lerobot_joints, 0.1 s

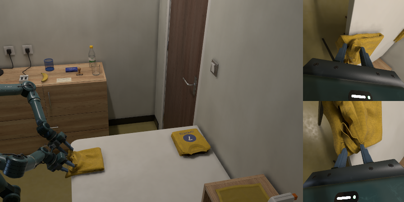R joints 78 28 -117 99 -156 48 14, 522 -69 826, 61 21 -76, 78 -1 63, 39. L joints 72 33 -110 100 -157 49 6, 521 85 823, 61 -20 -76, 78 -1 63, 39. Torso joints 433. Base. Camera 620 -1454 2077, 22 83 -51, 97 -24 3
{"right_j1.pos": 77.6, "right_j2.pos": 28.2, "right_j3.pos": -117.0, "right_j4.pos": 98.9, "right_j5.pos": -156.5, "right_j6.pos": 48.4, "right_j7.pos": 13.9, "right_grip.pos": 35, "left_j1.pos": 72.1, "left_j2.pos": 32.6, "left_j3.pos": -110.1, "left_j4.pos": 99.7, "left_j5.pos": -157.1, "left_j6.pos": 49.4, "left_j7.pos": 6.1, "left_grip.pos": 35, "t1.pos": 433.1, "forward.pos": 0.0, "left.pos": 0.0, "turn_left.pos": 0.0}

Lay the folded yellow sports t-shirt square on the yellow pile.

{"right_j1.pos": 79.4, "right_j2.pos": 28.5, "right_j3.pos": -118.3, "right_j4.pos": 101.4, "right_j5.pos": -155.3, "right_j6.pos": 49.4, "right_j7.pos": 15.0, "right_grip.pos": 40, "left_j1.pos": 73.9, "left_j2.pos": 33.3, "left_j3.pos": -111.5, "left_j4.pos": 102.4, "left_j5.pos": -155.6, "left_j6.pos": 50.2, "left_j7.pos": 7.1, "left_grip.pos": 40, "t1.pos": 433.2, "forward.pos": 0.1, "left.pos": 0.0, "turn_left.pos": 0.0}
